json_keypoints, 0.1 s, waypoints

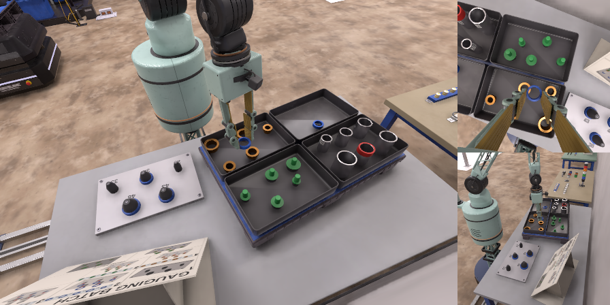R 130 -482 189, 4 -10 -99, -96 -26 -1, 43. Base. Camera -26 -916 666, 16 62 -77, 94 -33 -7
{"arm": {"points": [125.5, -469.6, 308.3, 160.3, -473.9, 189.4, 100.0, -490.3, 188.8]}, "base": [0.0, 0.0, 0.000]}

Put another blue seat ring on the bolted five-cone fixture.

{"arm": {"points": [70.6, -469.2, 304.3, 101.1, -475.7, 185.4, 49.4, -486.8, 184.5]}, "base": [0.2, 0.0, 0.000]}
